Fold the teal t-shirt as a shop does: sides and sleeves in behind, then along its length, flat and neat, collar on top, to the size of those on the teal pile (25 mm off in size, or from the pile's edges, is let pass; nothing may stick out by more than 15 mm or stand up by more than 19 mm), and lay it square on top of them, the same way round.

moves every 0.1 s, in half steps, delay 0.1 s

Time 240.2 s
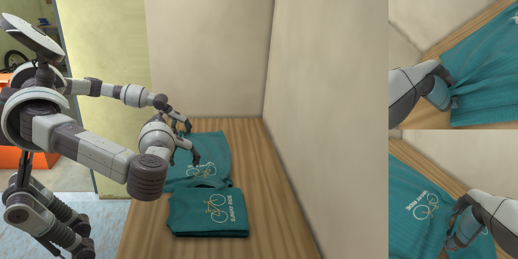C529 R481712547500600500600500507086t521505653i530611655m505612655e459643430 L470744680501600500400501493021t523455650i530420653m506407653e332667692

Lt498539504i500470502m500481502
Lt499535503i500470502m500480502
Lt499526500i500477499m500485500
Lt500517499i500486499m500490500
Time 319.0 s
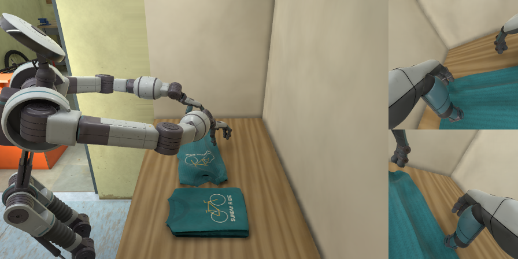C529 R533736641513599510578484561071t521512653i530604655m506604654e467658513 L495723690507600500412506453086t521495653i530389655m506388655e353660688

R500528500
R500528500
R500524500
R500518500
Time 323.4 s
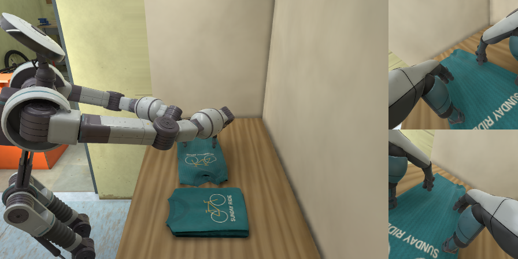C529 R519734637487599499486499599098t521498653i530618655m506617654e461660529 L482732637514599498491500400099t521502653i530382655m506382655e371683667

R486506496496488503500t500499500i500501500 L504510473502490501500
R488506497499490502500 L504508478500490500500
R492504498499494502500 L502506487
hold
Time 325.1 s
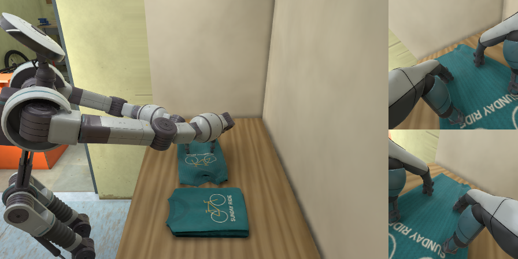C529 R517742636482598500485497599101t521497653i530618655m506619654e458664533 L483740633518598504505503400100t521503653i530382655m506382655e375688660

R500518500499500502500 L498518499
R500516500 L499516502e500500500
R499512502500500500500 L500512500
L500506500
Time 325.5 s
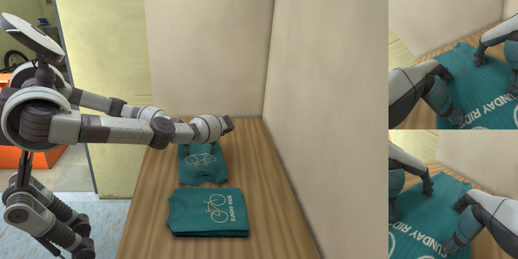C529 R516744636481598501485497599101t521497653i530618655m506618654e456664537 L483743633518598504505503400101t521503653i530382655m506382655e375688660

Lt500499500
Rm499500501
Lm499500500
Rt501501500
hold
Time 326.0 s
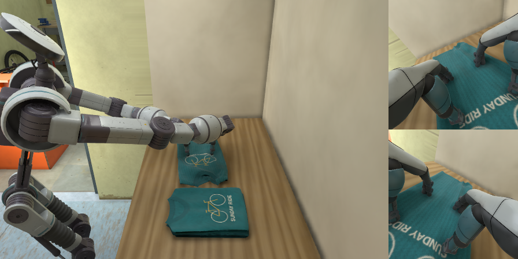C529 R516744636482598501485497599101t521497653i530618655m506618654e456665537 L483743633518598504504503400101t522503653i530382655m506381654e375689660

hold
R502508496t500504500i500497500m500498500 L501506498t500497500i500502500m500503500
R503506495t500510501i500495501m500497500 L502506496t500491501i499504500
R502506492t501522501i500488501m500493500 L503506495t500479501i499512501m500507500
R502506492t501533500i500481501m500488500 L503506495t501467500i499519501m500512500
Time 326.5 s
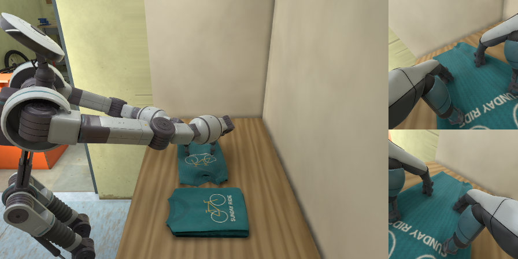C529 R517744635482598501485497599095t521500653i530615655m506617654e457665535 L483743632518598504504503400096t521500653i530385655m506382654e375689659

R501506494t501532499i500481500m500487500 L501508494t501468499i500519500m500513500
R501508494t501526496i500483498m500486499 L500508496t501474496i500516498m500513499
R503508495502500501500t501518496i500484497m500483499 L502508496t501479495i500517497m500517499
R503506493t500510497m500485499 L502508496502500501500t500488496m500515499
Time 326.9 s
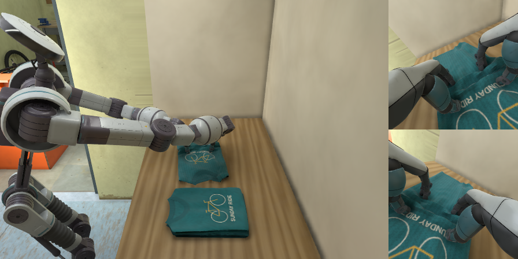C529 R517744634482598501485497599044t523534652i530593655m506603654e458666533 L483743631518598504505503400045t523467652i529407655m506397654e375689658

R502506492t499498500i500497499m500493500 L501504494502500501500t499500500i500503499m500508500
R502506492t499489502i500504501m500498501 L502504492t499512503i500496501m500503501
R500504491t498480503i500511501m500504501 L502504492t498521503i501488501m500495501
R501506489t499487502i500505501m500499501 L502504492500500500500t499514502i501495501m500501501
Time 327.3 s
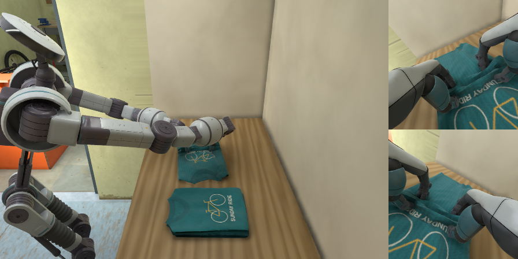C529 R517744633482598502485496599038t522533651i530589654m506594654e458666530 L483743630518598505505504400036t522466652i529411654m506406654e376689658

R502506490500500500500t499486502i500505501m500501501 L502506492t499515501i500494500m499498501
R502506492i500501501m500499501 L502506492t499510501i500499500m499501501
R502508492t499490500i500502500m500501500 L502506492500500500500t499511501i500498500m499499501
R502508492 L502508490t499509500
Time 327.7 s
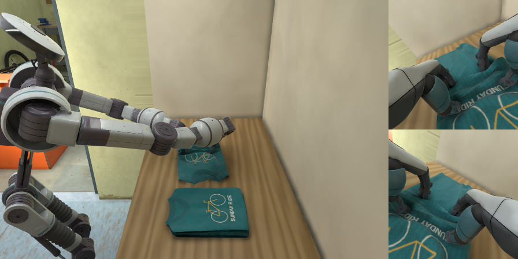C529 R517744632482598502485495599055t522520654i530595655m506596655e459667528 L483743628518598505505504400054t522479653i530405654m506404655e377690657

R502508492t499494500 L501508494502500501500t499507500
hold
R502508496502500501500t500498500 L501508498t499503501
Rt500503500i500498500 Lm500501499
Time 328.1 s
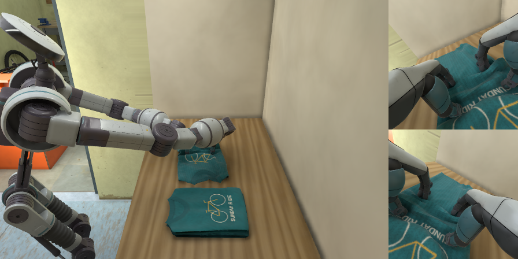C529 R517744631482598502485495599059t521516653i530596655m506597655e459667527 L484743627518598506505505400060t522484653i530405654m505403655e377690656

Rt500508500i500496500m500498500 Lt500497500i500501500m501502499
Rt501512499i500493499m500496499 Lt500493499i500503500m501503499
Lt500489499i500506500m500504500
Rm500496499 Lt500489499i500506500
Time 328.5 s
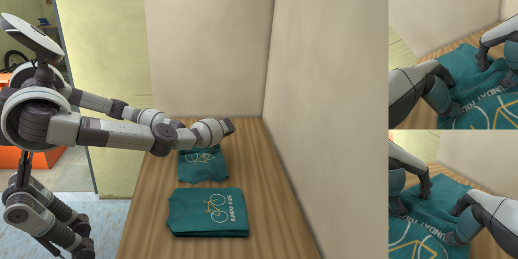C529 R517744630482598502485495599049t522523653i530591654m506595654e459667526 L484743627518598505505505400055t522481653i530406654m506405654e377690656

Rt499503500m500497500 Lt500493500m500504500
Rt499500501i500500501 Lm500504500
Rt499499501 Lt499499500m500504500
Lt499500500
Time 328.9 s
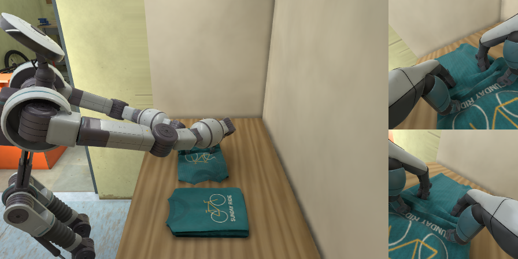C529 R517744630482598502485495599043t522527653i530589655m506592654e459667526 L484743627518598506505505400043t522474653i530411654m506409654e377690656

Ri500499500m500498501
Lm500502500
Rm500498500 Lt499500500
R502508501t499498500i500501500m500499500 L501506503t499501500i500499500m500501500
R501508503t499499500i500501500m500499500 L500506504500500500500
R500506504t499496500i500505500m500503500 L498506508t499504500i500495500m500496500
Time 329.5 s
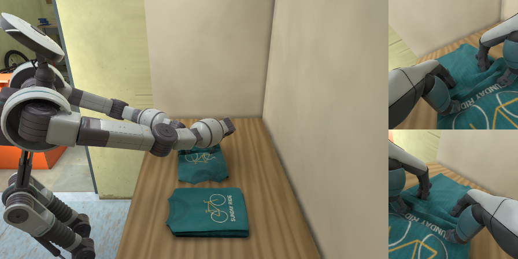C529 R517744631482598502485495599044t522525653i530589654m506590654e459667527 L484743627518598506505505400043t522475653i530411654m506411654e377690656

R501506507497502501500t499499500i500504500m500503500 L500506509t499501500i500496500
R501508507t499496500i500504500m500504500 L500506509t499503500i500496500m500494500
R499506506t499498500i500501500 L500506509499500502500i500499500
R499506506t498495500i500503500m499505501 L500506509t499505500i500497500m500493500
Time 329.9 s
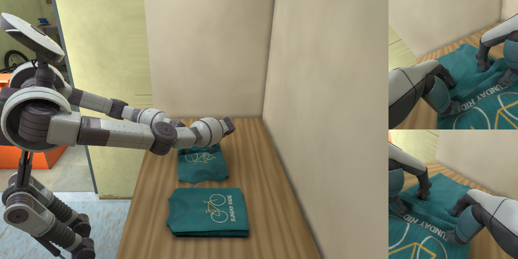C529 R517744632481598501486496599050t522522653i530593654m506593654e459667529 L483743629518598505505504400052t522479653i530406654m506406654e376690657

R499506506t498498500i500501500 L500506509500500500500t499502501i500499501m500495501
R499506506t498495500i500504500m499507501 L498506508t499505500i500496500m500493501
R499508506t499498500i500501500 L499506506t499503500i500499500
R501508507t499495500i500504500m500507500 L499506506t499505500i500496500m500493501e499494506
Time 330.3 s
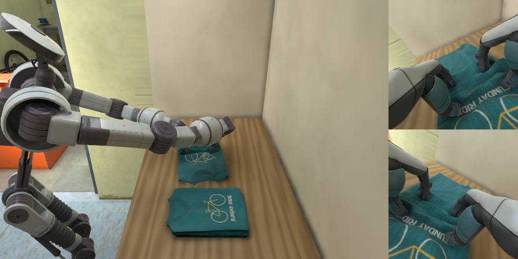C529 R517744633481598501486496599059t522518653i530596654m505598654e458666531 L483743630518598505505504400061t522483653i530403655m506401654e376690658

R501508507498498499500t499497500i500501500 L500506509t498503500i500498500m500495500
R498508508t498495499i500504500m500507500 L500506509t498506500i500495500m500493500
R498506508i500502500m500505500 L498506508t498503500i500498500m500496500
R500506504t498495499i500505500m500507500 L498506508497500501500t498506500i500495500m500494500
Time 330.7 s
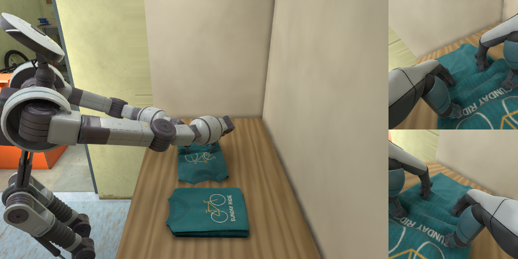C529 R517744635482598500485497599068t521512653i530599654m505603654e457665534 L483743632518598505505504400071t522488653i530399655m506395654e375689659

R500506504t499497500i500503500m500505501 L499506506t498504500i500497500
R501506507t499495500i500505500m500507500 L499506506t499507499i500494500m500493500
R501506507t499492500i500507500m500509500 L498506508t499509499i500493500m499491500
R500502504t499488500i500510500m500513500 L499502506t499513499i500490500m499487500
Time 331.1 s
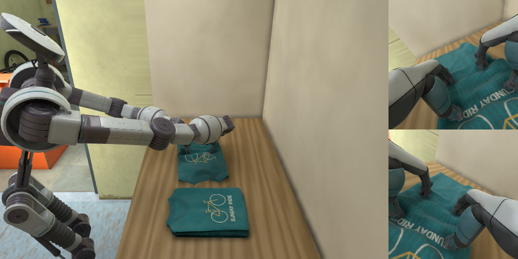C529 R517744636482598501485497599079t521507653i530605655m506609654e456665537 L483743633518598504505503400083t521494653i530394655m506389654e375689660

R500494500i500505500m500509500 L499494502t500511499i500494500m499491500
R502486496t499495500i500502500 L501486498t500506500
R502478496t500497500i500503500m501503500 L501478498t501501500i500497500m500497499
R498478499t501500500i500505500m500499500 L501480498t501496501m501502500
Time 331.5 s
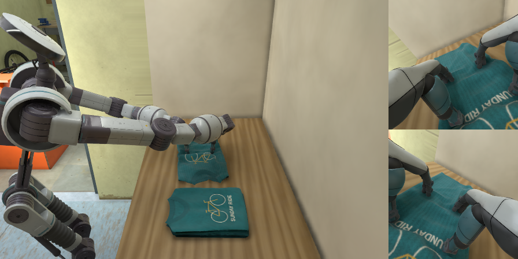C529 R517741636482598500485497599096t520498653i530611655m506619654e458664534 L483740633518598504505503400100t520504652i530387655m505380654e375688660

R497484501t501503501i500502500m500499501e510490489 L500486500t501497501i499500500m501500500
R499492502t501505501m500495501 L500492500t501494501i500502500m501505501
R500496500t501503500m500499500 L500494500t500495500i500502500m500506500
Rt501510501i500494501m500497500 L500498500502500501500i500503500
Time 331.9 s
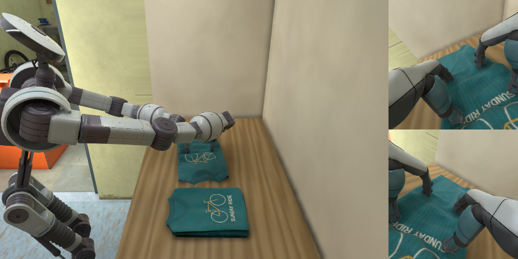C529 R517738636482598500485497599092t521502653i530613655m506616655e459663532 L483738633518598504505503400093t521499653i530387655m506383654e375687660

R501500498t500500499i500498500m500499500 Lt500496500i500503500m500505500
R500500500t500502500i500496500m500495500 Lt500495500i500504500m500505500
R500502500502500501500t500502500i500497500m500495500 Lt500495500i500504500m500505500
R500506500t500505500i500496500m500495500 L500504500t500496500i500504500m500505500
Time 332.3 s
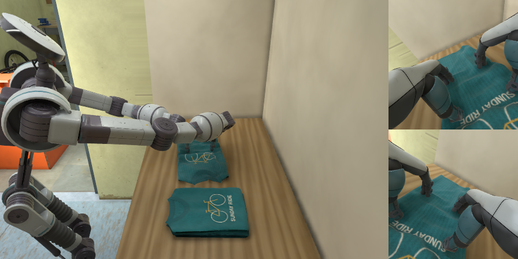C529 R517738636482598501485496599085t522505653i530609655m506612655e459663532 L483738633518598505505504400082t521493653i530391655m506390654e376687660

R500506500i500496500m500495500 L500506500t500496500i500504500m500505500
R498506499t500504500i500496500m500495500 L500506500t500495500i500505500m500505500
R498506499t500504500i500496500m500495500 L500506500503500499500i500505500m500505500
R500508500t500504500m500495500 L498508499t500496500m500504500
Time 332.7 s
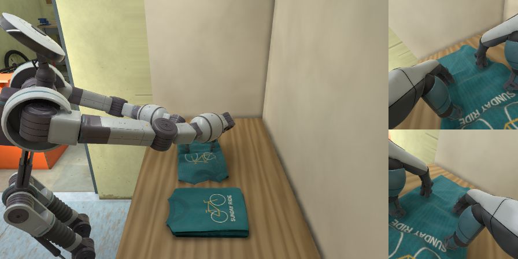C529 R517740636481598501485496599074t522510653i530604655m506606655e459664532 L483739633518598505505504400072t521489653i530397655m506396654e375687660

R500510500t500504500m500496500 L498510499t500493500i500504500
R499508502t500507500i500495500 L499508502t500499500i500501500
Rt500501500i500499500 L500504500t500497500i500503500m500502500
Rt500503500i500497500m500498500 Lt500502500i500499500m499500500
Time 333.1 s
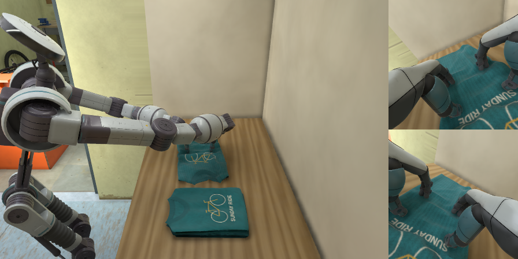C529 R517741636481598501485496599064t522516653i530600655m506603655e458664533 L483740633518598506505505400065t521485653i530400655m506398654e375688660

Rt500498500i500502500m500499500 Lt500501500m499500500
L500502500m500499500
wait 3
L498502499
hold
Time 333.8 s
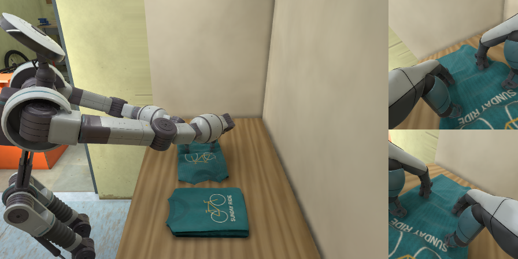C529 R517741636481598501485496599066t522515653i530601655m506602655e458664533 L483740633518598506505505400067t521486653i530399655m506398654e375688660

hold
R500502500
R499508502 L501506503e500494504
R498514504 L500514504
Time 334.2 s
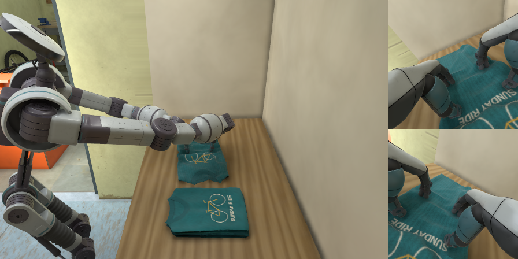C529 R517742636481598501485496599066t522514653i530601655m506602655e458664534 L483741633518598506505505400067t521486653i530399655m506398654e375688660

R499516502 L500516504
R502514501 L499514502
R500508500 L500508500
R500508500t499500500 L500508500
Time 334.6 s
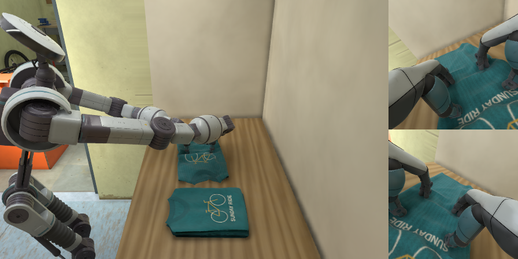C529 R516744637481598501485496599067t522514653i530601655m506601655e456665537 L483743633518598506505505400067t521486653i530399655m506398654e375688660

hold
Rt499502500i500498500m500498500 Lt500498500i500502500m500502500
Rt500504500m500499500 Lt500496500m500501500
Rt500512499i500493499m500496499 Lt500488499i500507499m500504499
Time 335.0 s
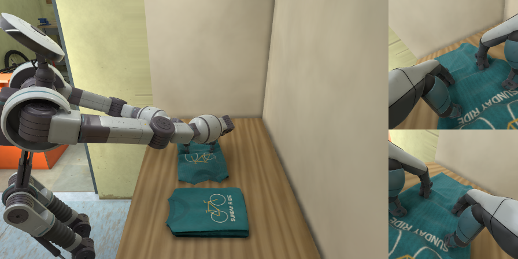C529 R516744637482598501485496599065t522514653i530600655m506601654e456664537 L483743633518598505505504400066t522485653i530400655m506398654e375688660

R503506499502500501500t501522497i500487498m500493499 Lt501478497i500513498m500507499
Rt502532494i500481497m500489498 Lt502468494i500519497m500511498
R500506500t501527494i500483497m500488498 Lt502473494i500517497m500512499
Rt501516497i500488498m500489499 L500504500502500501500t501484496i500512498m500511499
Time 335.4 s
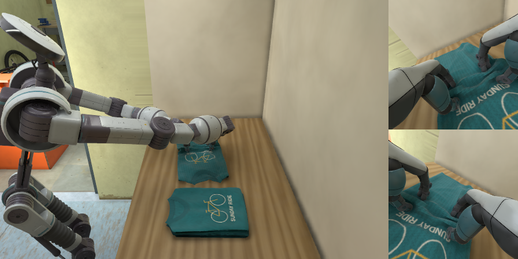C529 R516744637481598502485495599024t523543649i530583652m506591652e456665537 L483744634518598506505505400023t523457649i530418652m506408652e375689660

Rt500503500i500495500 Lt500497500i500505500m500508500
R501502498502500501500t499496502i500499501m500496501 Lt499504503i500501501m500504501
Rt499492502i500502501m500499501 Lt499508503i500497501m500501501
Rt499488503i500505501m500501501 Lt498512504i500494502m500499502
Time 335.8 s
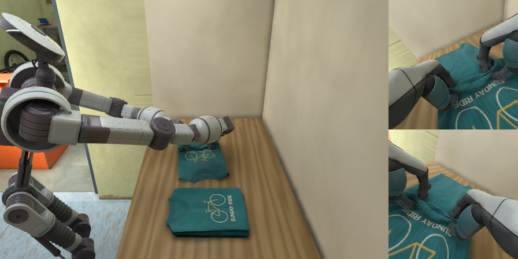C529 R516744637481598503485494599019t523543650i530580653m506585653e456665536 L483744634518598506505506400018t523457650i530421652m506414653e375689659

Rt499486504i500507502m500502502 L501504498502500501500t498514503i500492502
R501504498502500501500t499491503i500504502m500501502 Lt499510503i500496502m500501502
Rt499498501i500502501m500502501 Lt499508502
Rt500505500i500497500m500499500 L500506500501500498500t499506501
